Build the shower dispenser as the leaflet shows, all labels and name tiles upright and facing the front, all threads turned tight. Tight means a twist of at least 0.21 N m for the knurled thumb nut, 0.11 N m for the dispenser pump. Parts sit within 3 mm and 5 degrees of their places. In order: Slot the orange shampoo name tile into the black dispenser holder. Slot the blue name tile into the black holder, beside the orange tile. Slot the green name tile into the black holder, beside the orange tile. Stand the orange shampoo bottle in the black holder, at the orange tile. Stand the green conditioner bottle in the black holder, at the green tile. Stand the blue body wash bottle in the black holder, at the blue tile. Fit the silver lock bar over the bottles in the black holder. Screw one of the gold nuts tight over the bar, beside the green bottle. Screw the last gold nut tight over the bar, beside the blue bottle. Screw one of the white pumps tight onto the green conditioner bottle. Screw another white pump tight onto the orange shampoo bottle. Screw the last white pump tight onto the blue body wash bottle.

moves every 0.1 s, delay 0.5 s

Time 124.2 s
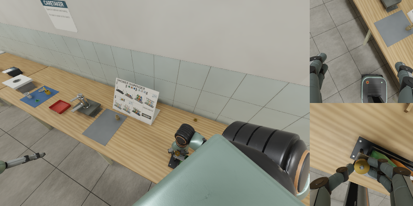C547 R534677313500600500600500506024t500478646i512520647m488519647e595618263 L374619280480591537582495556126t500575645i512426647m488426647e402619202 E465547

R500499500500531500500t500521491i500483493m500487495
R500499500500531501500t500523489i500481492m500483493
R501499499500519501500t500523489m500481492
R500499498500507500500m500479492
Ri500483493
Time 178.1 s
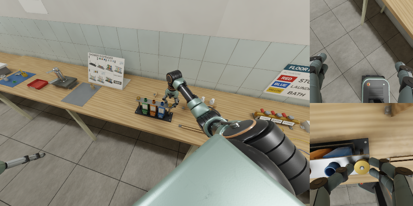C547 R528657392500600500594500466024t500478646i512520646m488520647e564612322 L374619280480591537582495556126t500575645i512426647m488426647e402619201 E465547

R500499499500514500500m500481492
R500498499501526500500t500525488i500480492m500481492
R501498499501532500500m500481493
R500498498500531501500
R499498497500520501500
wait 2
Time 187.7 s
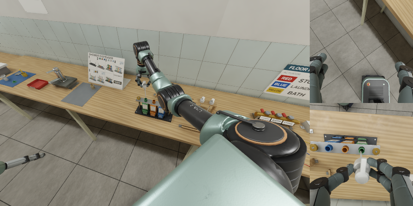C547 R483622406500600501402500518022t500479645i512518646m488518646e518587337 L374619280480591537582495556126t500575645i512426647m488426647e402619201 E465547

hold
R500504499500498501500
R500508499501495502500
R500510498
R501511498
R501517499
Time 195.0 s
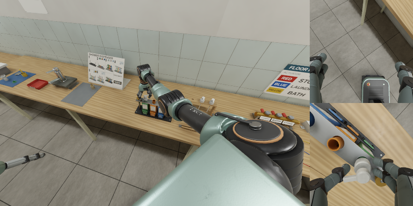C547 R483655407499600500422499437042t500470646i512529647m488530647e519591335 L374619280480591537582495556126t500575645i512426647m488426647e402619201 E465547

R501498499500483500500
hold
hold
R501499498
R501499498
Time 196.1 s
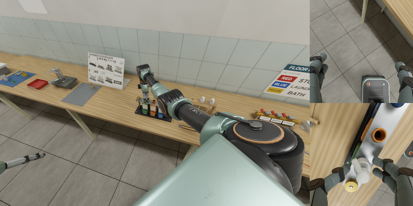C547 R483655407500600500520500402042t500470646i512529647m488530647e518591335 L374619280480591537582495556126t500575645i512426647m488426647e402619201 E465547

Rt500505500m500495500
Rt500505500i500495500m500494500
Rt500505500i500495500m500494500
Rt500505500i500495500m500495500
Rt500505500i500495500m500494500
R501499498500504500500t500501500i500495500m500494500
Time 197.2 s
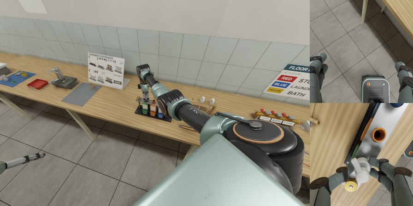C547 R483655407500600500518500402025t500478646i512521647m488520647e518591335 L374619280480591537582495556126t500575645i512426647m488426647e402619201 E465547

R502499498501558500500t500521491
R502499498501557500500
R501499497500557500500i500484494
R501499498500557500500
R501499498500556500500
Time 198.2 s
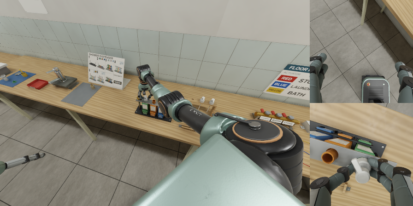C547 R483655406500600500401500515022t500480645i512519646m488519646e519593334 L374619280480591537582495556126t500575645i512426647m488426647e402619201 E465547

R500499498500556500500
R500499498500557500500
R500499498500558500500
R501499499500557500500
R501499499500556500500
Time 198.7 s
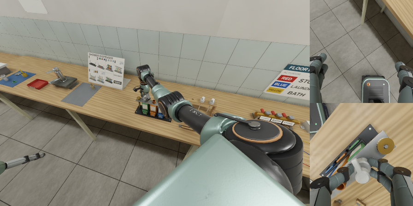C547 R483655406500600500465500594022t500480645i512519646m488519646e518593334 L374619280480591537582495556126t500575645i512426647m488426647e402619201 E465547

R501499499500557500500
R500499499500557501500
R500499499500557501500
R501499499500556500500
R501499500500556500500
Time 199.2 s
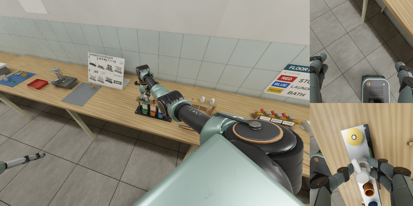C547 R483655406501600500565500576022t500480645i512519646m488519646e518592335 L374619280480591537582495556126t500575645i512426647m488426647e402619201 E465547

R501499499501557500500
R501499499501556500500
R501499499500539500500
R501499499500517500500
hold
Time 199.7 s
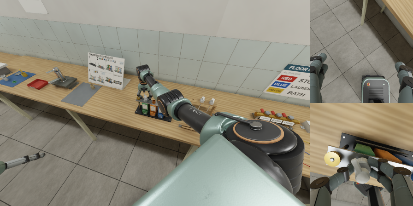C547 R483656407500600499595500470022t500480645i512519646m488519646e518590335 L374619280480591537582495556126t500575645i512426647m488426647e402619201 E465547

hold
R501499498500500501500t500514495i500489497m500489497
Rt500503499i500497499m500497499
Rt500499500i500501500m500501500
R501499499500496500500t500498500i500502500m500502500
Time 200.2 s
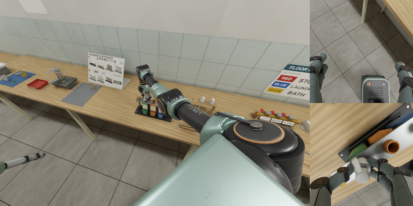C547 R483656407501600500564499423022t500480645i512519646m488519646e518590335 L374619280480591537582495556126t500575645i512426647m488426647e402619201 E465547

R501499499500477500500t500497500i500503500m500503500
R500499498501456500500t500495500i500505500m500506500
R500499497501446500500t500493500i500507500m500508500
R501498497500444500500
R502498498500444500500m500504500
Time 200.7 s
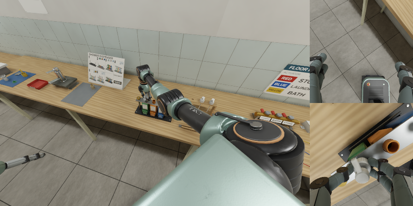C547 R483656407500600499564500423025t500478645i512521646m488520647e518590335 L374619280480591537582495556126t500575645i512426647m488426647e402619201 E465547

R502499498500445500500
R502499498500445500500
R501498498500445500500
R502499498500444500500
R502499498500443500500
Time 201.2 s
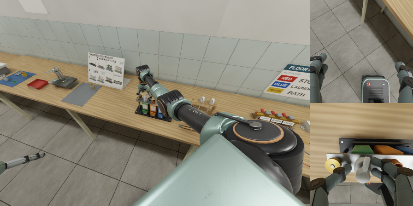C547 R482656406500600500600500509041t500471645i512528647m488529647e518592335 L374619280480591537582495556126t500575645i512426647m488426647e402619201 E465547

R502499498499443500500
R502498498499444500500
R502498499500444500500
R502499498500445500500
R501499499500444500500
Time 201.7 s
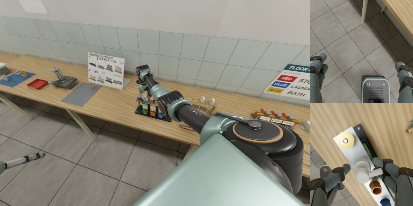C547 R483656406500600500542500591041t500470645i512529647m488529647e518593334 L374619280480591537582495556126t500575645i512426647m488426647e402619201 E465547

R501498499500448501500
R501498499500467501500
hold
hold
hold
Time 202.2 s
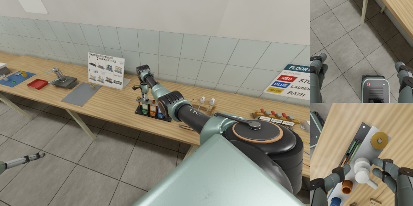C547 R483656406501600500443500582041t500470645i512529647m488529647e518592334 L374619280480591537582495556126t500575645i512426647m488426647e402619201 E465547

R502499499t500505500i500495500m500495500
hold
R502498499t500505500i500495500m500495500
Rt500505500i500495500m500495500
Rt500505500i500495500m500495500
Rt500505500i500495500m500495500
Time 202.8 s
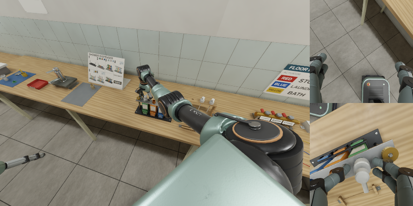C547 R483655406500600500422500562041t500470645i512529647m488529647e519593334 L374619280480591537582495556126t500575645i512426647m488426647e402619201 E465547

Rt500505500i500498500m500495500
R501499499500503500500t500499500i500500499m500495500
R501499498500523500500t500505498i500495499m500496499
R501500498500545500500t500516494i500487496m500489496
R501500498500556500500t500525489i500481494m500484493
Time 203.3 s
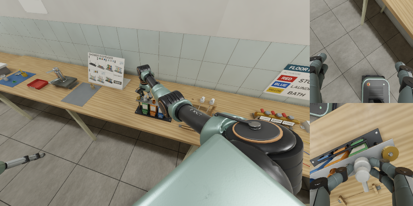C547 R484655406500600500422500562027t500478645i512522647m488522647e519593335 L374619280480591537582495556126t500575645i512426647m488426647e402619201 E465547

R500499498500557500500t500521492i500485495m500487495
R500499497500558500500t500522490i500483494m500485494
R500499498500557500500t500524489i500481493m500483493
R500499498500559500500t500525489i500480493m500482493
R500499498500557500500t500526487i500479492
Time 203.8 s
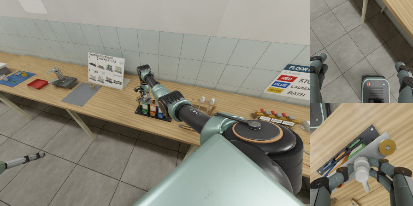C547 R484656406500600500466500594022t500480645i512520646m488518646e519592335 L374619280480591537582495556126t500575645i512426647m488426647e402619201 E465547

R500499499500557500500
R500499499500558500500t500526488
R500499499501557500500
R500499499500557500500
R501499499500548500500
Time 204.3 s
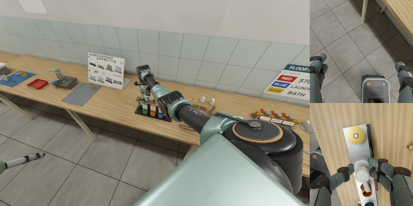C547 R483656406500600500559500581021t500480645i512520646m488518646e519593334 L374619280480591537582495556126t500575645i512426647m488426647e402619201 E465547

R501499499500537500500
R501499499500534500500
R501499499500530500500
R501499499501519500500
hold
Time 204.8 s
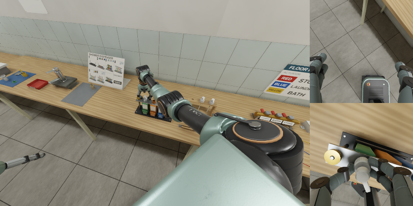C547 R483656406500600500599500489021t500481645i512520646m488518646e518592335 L374619280480591537582495556126t500575645i512426647m488426647e402619201 E465547

R501499499500502501500
hold
Rt500525488m500481492
Rt500519492i500484495m500485495
Rt500507498i500494499m500495499
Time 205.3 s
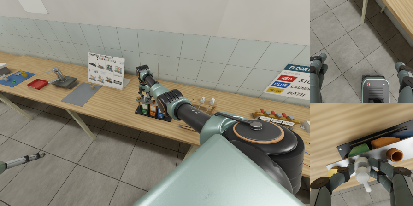C547 R483656406501600500582499443021t500481645i512520646m488518646e518591335 L374619280480591537582495556126t500575645i512426647m488426647e402619201 E465547

Rt500499500i500501500m500501500
R501499499t500498500i500502500m500502500
R501497499t500497500i500503500m500503500
R501485499500500500500t500496500i500504500m500504500
R503472499500499500500t500492500i500508500m500509500
R511466499500495500500i500506500m500507500
R521470500500491500500i500504500
R532481503500487500500
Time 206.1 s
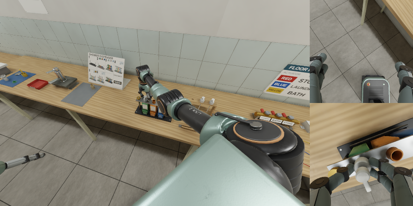C547 R482656407500600500582500443026t500478645i512522647m488521647e518591335 L374619280480591537582495556126t500575645i512426647m488426647e402619201 E465547

R539492505500483500500
R536504504499484500500
R527509503499488500500
R516507501500493500500
hold
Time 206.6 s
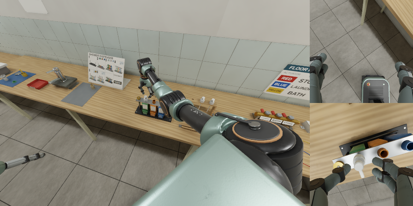C547 R488642407500600501587500451042t500470645i512529647m488529647e524594336 L374619280480591537582495556126t500575645i512426647m488426647e402619201 E465547

hold
hold
hold
hold
R501499500
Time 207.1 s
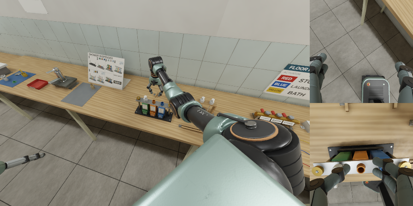C547 R502644409500600500596500471042t500470645i512529647m488529647e532597336 L374619280480591537582495556126t500575645i512426647m488426647e402619201 E465547

hold
hold
hold
B500499495
B502498482
B504495464
